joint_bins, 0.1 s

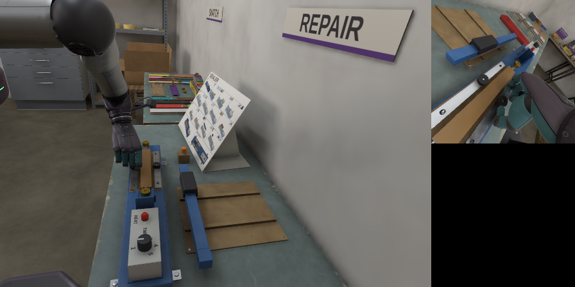R joints 17 86 55 105 74 -91 -14, 450 82 67, 0 0 -100, 27 -96 0, 16, tips 17 25 106, 17 68 108, 6 44 74, -10 40 66, -21 39 59. Torso joints 836. Base. Camera 496 -621 511, 25 86 -45, 97 -24 8

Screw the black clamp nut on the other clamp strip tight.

133 121 120 140 105 145 108 44 128 128 128 128 128 128 128 128 128 128 128 128 128 128 128 127 128 128 128
